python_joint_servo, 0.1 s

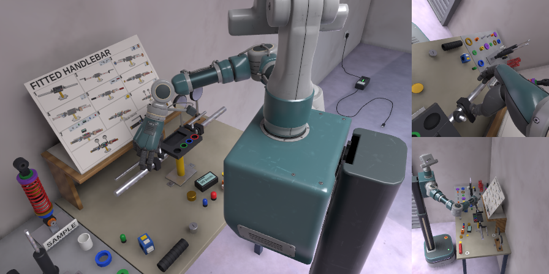R joints 75 60 -87 103 105 -58 -72, 495 -164 207, 22 -5 -97, -19 98 -9, 61, tips 15 9 124, 24 85 126, 6 85 125, -10 40 66, -21 39 60. Torso joints 770. Base. Camera -52 455 924, 38 -68 -62, -88 -46 -3
arm.servo_j([1.301, 1.054, -1.519, 1.794, 1.840, -1.004, -1.254])
arm.gripper.move(0.061)
arm.move_thumb(0.015, 0.009, 0.124)
arm.move_index(0.024, 0.085, 0.126)
arm.move_middle(0.006, 0.085, 0.125)
arm.move_ring(-0.010, 0.040, 0.066)
arm.move_little(-0.021, 0.039, 0.060)
torso.move(0.770)
base.move(0.000, 0.000, 0.000)

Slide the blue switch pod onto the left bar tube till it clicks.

arm.servo_j([1.320, 1.099, -1.584, 1.957, 1.558, -0.809, -0.832])
arm.gripper.move(0.060)
